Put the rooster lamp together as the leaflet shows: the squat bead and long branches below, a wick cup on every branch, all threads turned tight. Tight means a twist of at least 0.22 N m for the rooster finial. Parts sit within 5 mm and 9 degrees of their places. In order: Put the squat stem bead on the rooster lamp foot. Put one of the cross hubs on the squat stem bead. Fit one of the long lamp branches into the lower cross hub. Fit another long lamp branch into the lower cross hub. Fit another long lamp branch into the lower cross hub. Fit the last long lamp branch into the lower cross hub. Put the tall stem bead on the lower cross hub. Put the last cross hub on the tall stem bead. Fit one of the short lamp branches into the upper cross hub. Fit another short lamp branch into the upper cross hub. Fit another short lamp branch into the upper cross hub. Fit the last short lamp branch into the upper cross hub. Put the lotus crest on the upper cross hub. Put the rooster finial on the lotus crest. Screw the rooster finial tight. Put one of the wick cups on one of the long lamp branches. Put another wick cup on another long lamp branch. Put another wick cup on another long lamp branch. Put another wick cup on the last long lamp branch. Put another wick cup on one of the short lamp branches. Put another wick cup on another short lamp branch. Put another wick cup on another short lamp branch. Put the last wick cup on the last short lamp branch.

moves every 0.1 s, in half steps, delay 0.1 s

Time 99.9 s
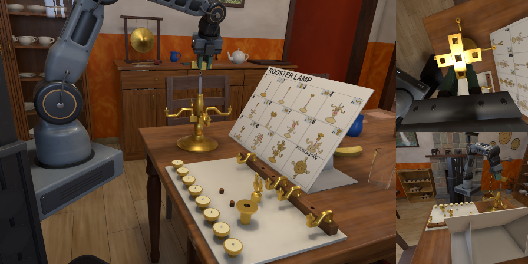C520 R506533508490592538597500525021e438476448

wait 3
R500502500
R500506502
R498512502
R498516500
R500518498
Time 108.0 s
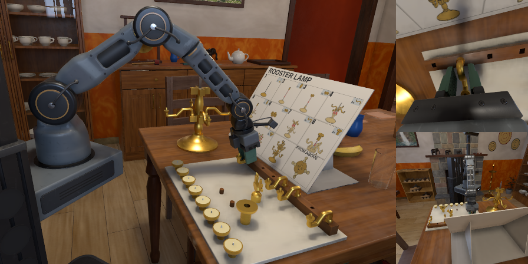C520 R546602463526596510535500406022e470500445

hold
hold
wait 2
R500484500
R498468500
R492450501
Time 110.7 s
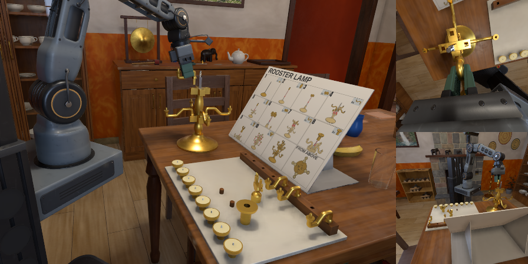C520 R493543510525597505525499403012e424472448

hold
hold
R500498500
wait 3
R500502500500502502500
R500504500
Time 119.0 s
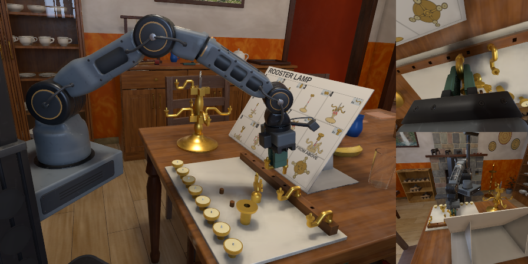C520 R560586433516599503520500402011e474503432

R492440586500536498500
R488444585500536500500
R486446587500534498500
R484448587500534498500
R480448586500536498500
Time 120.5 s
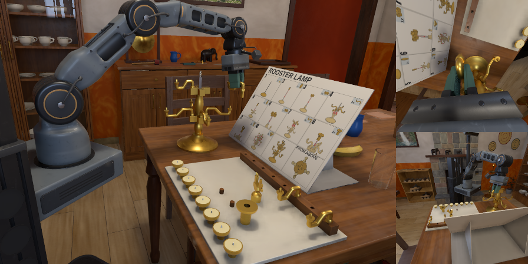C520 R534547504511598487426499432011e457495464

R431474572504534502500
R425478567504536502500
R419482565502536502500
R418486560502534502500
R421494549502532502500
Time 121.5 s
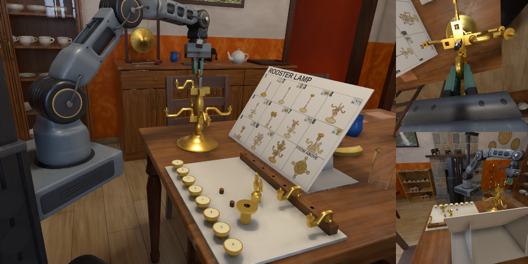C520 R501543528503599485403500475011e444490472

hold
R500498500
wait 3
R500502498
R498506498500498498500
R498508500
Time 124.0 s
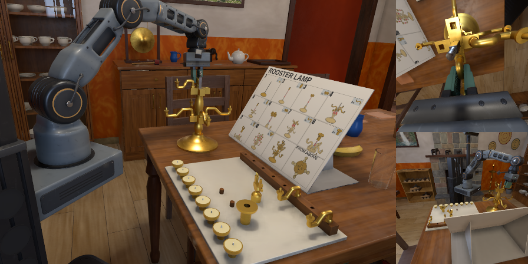C520 R501551528504599486403500475014e444490472

hold
hold
R500492500
R498478502
R502464502502498500500
R510454501500494500500
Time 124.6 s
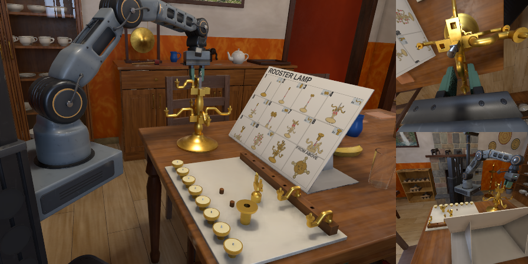C520 R501549528504599486403500475025e444490472

R531462491500486500505
R559484474500476500500
R577504455500470500500
R578522441500466500500
R571532434498466500500
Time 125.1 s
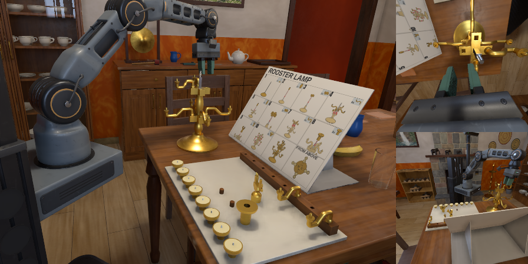C520 R515543521506599487410500456030e450492469

R565538428498466500500
R560542423500464500500
R552542421500464500500
R546544420500466500500
R542544418500466500500
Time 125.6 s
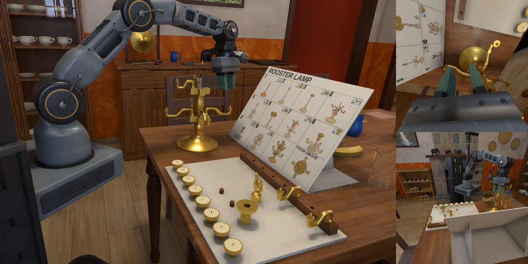C520 R530553503509599489428499431030e455492462

R540544415500466500500
R536542413500466498500
R535542413498464498500
R533540411498464500500
R531542411500466500500
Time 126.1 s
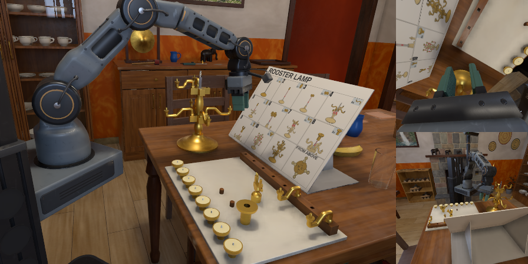C520 R541566477512599493458499409030e460491450

R531540411500466498500
R529536408498466498500
R529536408498466498500
R529536408500464498500
R531534409500464498500
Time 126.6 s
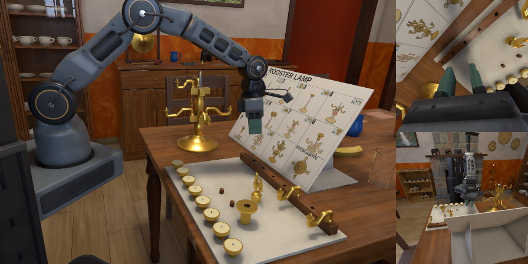C520 R549577451515599498489500401030e466494440

R531532407498466498500
R531532407498466498500
R531532409500464500500
R533530409500464500500
R532530415500472498500
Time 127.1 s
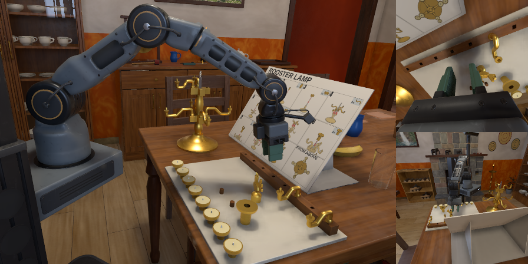C520 R557585429515599503520500402030e472501430

R529528424500482498500
R523524444
R515520465500498500500
R508514483
hold
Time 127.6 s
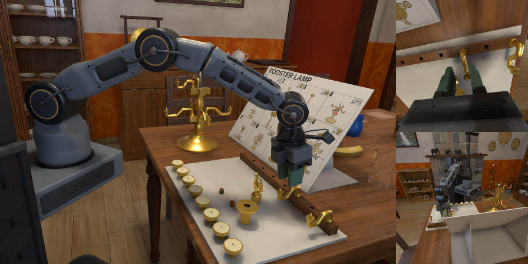C520 R564593410515599506535501406030e479514420

hold
hold
hold
hold
R502510502
R502522502
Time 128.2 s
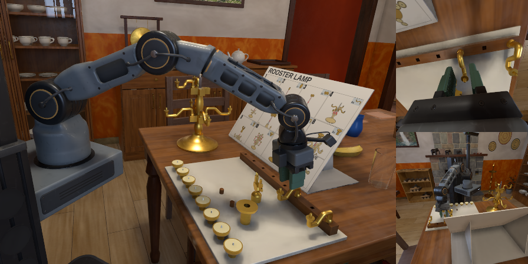C520 R565593410515599506534500406030e479514420

R504532502
R504536502
R502528500
R500518500498498500470
R500508500
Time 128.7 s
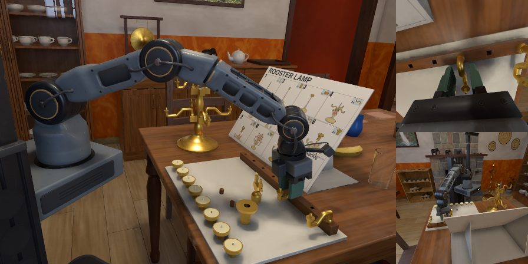C520 R565601410515599506535500406030e481519420

R500504502500500500500
hold
hold
hold
R500500500
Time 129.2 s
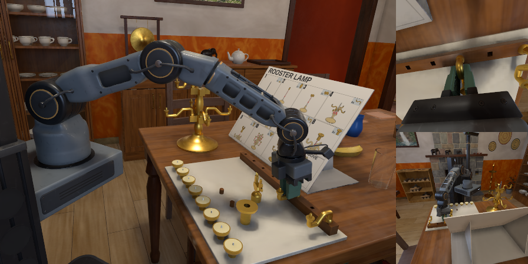C520 R565602410515599505535500406012e481519420

hold
hold
R500484500
R498468502
R493452509500494498500
R486444523500486500500
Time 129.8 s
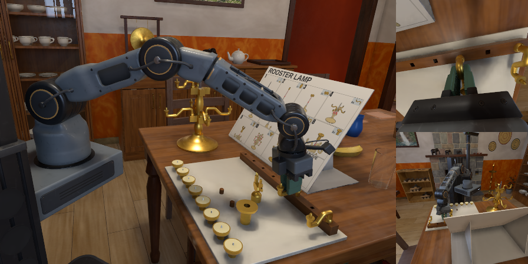C520 R565597411516599505535499406011e481517421

R471440547500476502500
R460440564500468502500
R453444576500464500500
R450446580500464500500
R448448581500464502500
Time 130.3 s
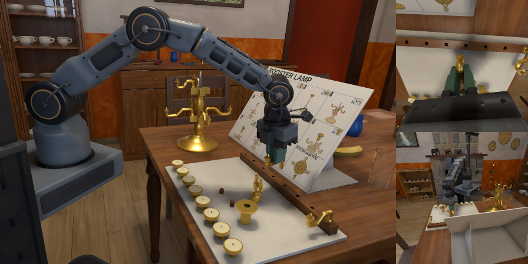C520 R555582426514599509559499419011e472501427

R448450581500462502500
R450452582500462502500
R450452582500462502500
R448452581500462502500
R448452581500464502500
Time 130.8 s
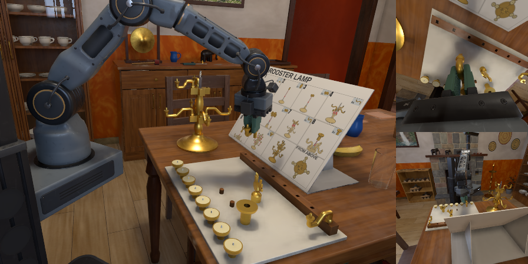C520 R541569448509599512583500445011e460488435

R448454583500464502500
R448454583500462500500
R448454583500462500500
R448456583500464502500
R448456583500464502500
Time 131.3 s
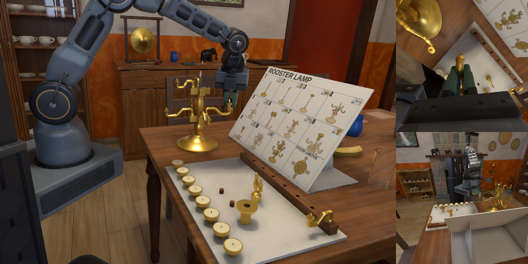C520 R527556471503599514597500477011e449481442

R448456583500462500500
R448458583500462500500
R448462581500464500500
R453466574500468500500
R460474564500472502500
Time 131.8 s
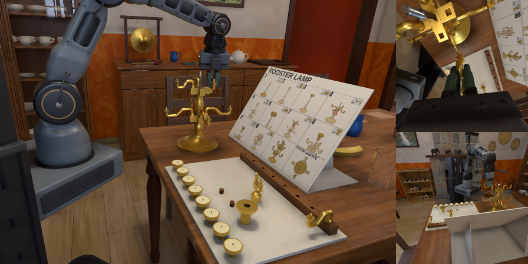C520 R511544495498599514599500514011e440477449

R472486545500480502500
R483498527500488500500
R493500511
R498500504
hold
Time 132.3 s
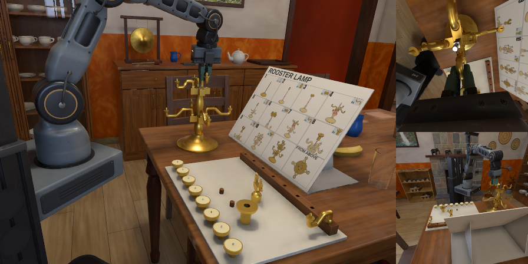C520 R507543502496599513597500524011e439478451

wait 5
R502502500
R502506500500498502500
R502508500
R502508500
R500508500
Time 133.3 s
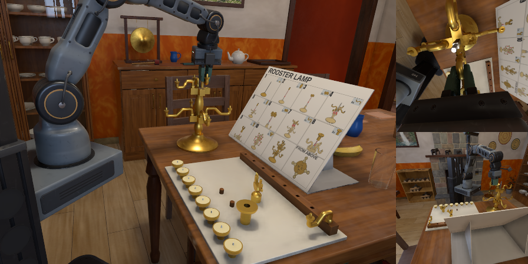C520 R508544502495599513597501525011e440478451

R500510500
R498512500
R500514500
R502516500
R500516500
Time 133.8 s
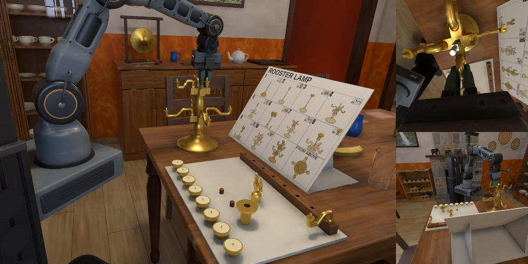C520 R507547502495599513597501525011e440478452

R500516500
R500514500
R500508500
hold
hold
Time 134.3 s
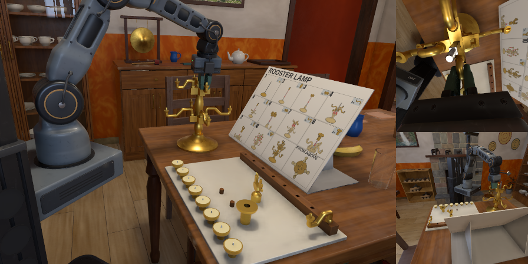C520 R507551502495599513597501525011e441479452

R500502500500500500514
hold
hold
hold
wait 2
R500492500
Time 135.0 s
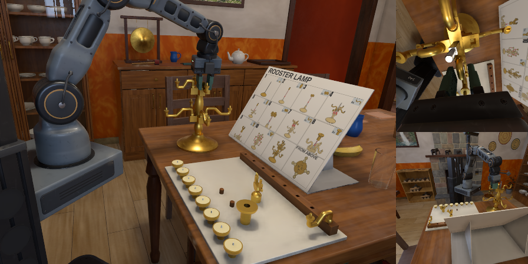C520 R507551502495599513597501525025e441479452

R502478498
R505462492
R507452487
R523456474500500500505
R545472452
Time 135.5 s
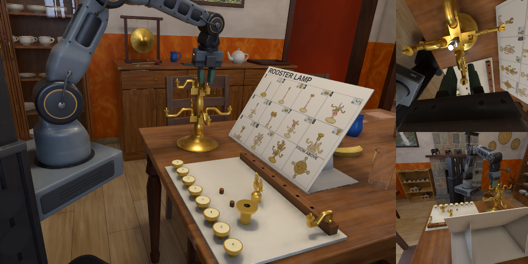C520 R508544501495599513597501525025e440478451

R561492434500506500500
R565510426502514500500
R563520426502522500500
R564526424502528500500
R562530424502532498500
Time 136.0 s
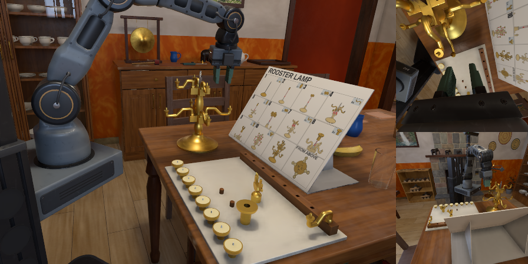C520 R524543484496599515599501516030e447481447

R560534423504534498500
R558536423504532498500
R556536421502532500500
R554536421502534498500
R550540420502534498500
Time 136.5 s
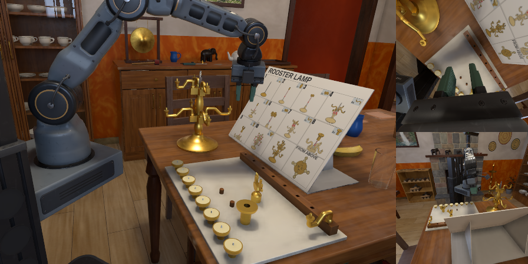C520 R541553460502598518598501482030e459487438

R548540418502532498500
R548540418502532498500
R546540418502532498500
R546542418502532498500
R544542416502534496500
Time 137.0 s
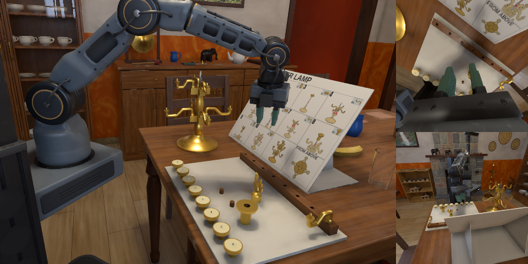C520 R553563440509598519589501455030e467494431

R540542415502534496500
R538544415502532496500
R538544415502532496500
R536544415502534498500
R533544413500534498500
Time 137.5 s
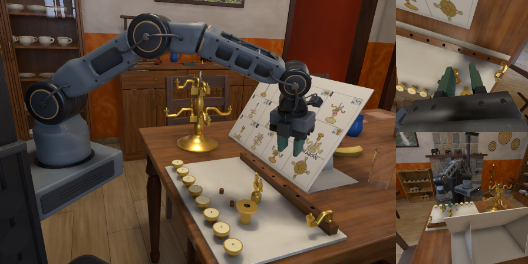C520 R565575416517597518571501429030e475506421

R533548413500532496500
R531548413500532496500
R526546420500530496500
R521542432500526496500
R515534447500522496500
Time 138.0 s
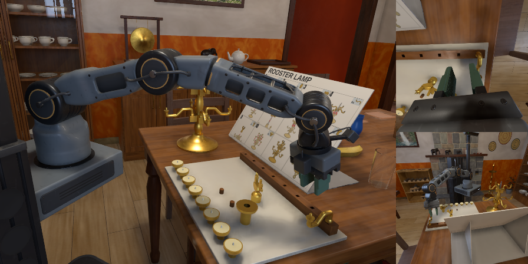C520 R574589391524596512544500410030e482529409

R509526467500514498500
R504514484500508500500
R501506494
hold
hold
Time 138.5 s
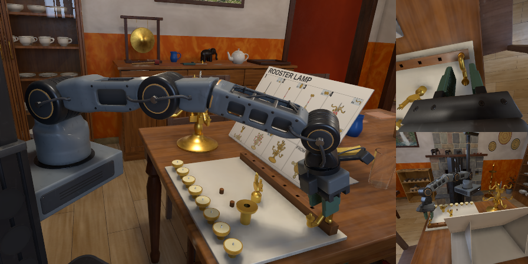C520 R575594384526596510535500406030e483536407

hold
hold
R502512500
R502524500
R502532500
R502534500500500498500
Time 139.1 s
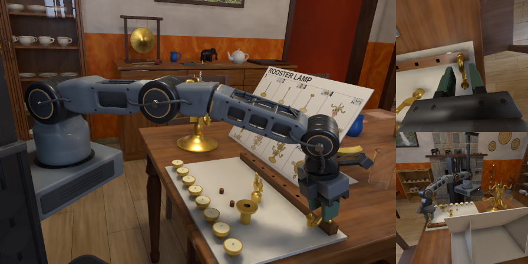C520 R576597384526596510535500406030e483538407

R502528500
R502518500500500500470
R502508500
R502504500
hold
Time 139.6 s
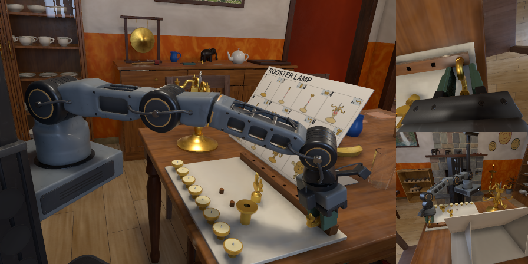C520 R576603384527596510535500406030e483544407

hold
hold
hold
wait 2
R500484500
R498468502500498500500
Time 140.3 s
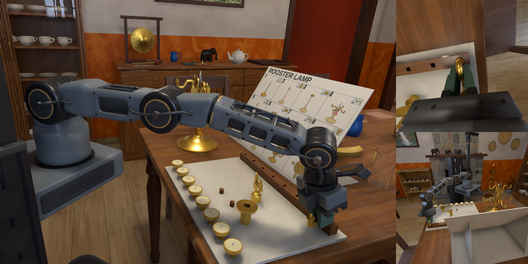C520 R576603384527596510535500406012e483544407

R498452504500494500500
R495448510500488500500
R488448523500476500500
R480450536500468500500
R475456548500464500500
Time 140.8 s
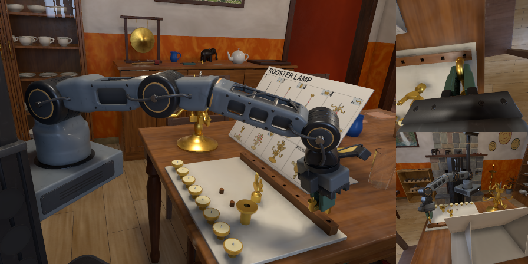C520 R574590388525596513547500412012e482529408

R471462553500462500500
R470468557500462502500
R472470558500464502500
R472472560500464502500
R470472557500464500500
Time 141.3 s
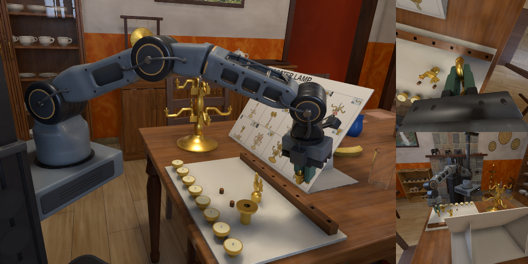C520 R567581401520596520573500431012e478515413

R470474559500462500500
R470474559500462502500
R472474560500464502500
R472474558500464500500
R472476560500464500500
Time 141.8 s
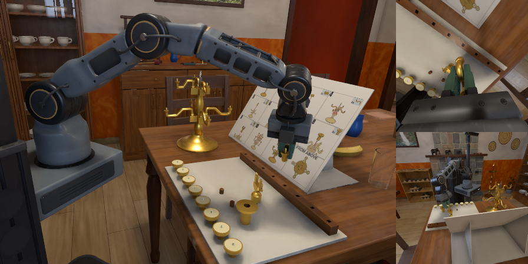C520 R559574419510596526593500464012e473503421

R472476560500464502500
R472476560500462502500
R472476560500462500500
R472478560500464500500
R474476560500464500500
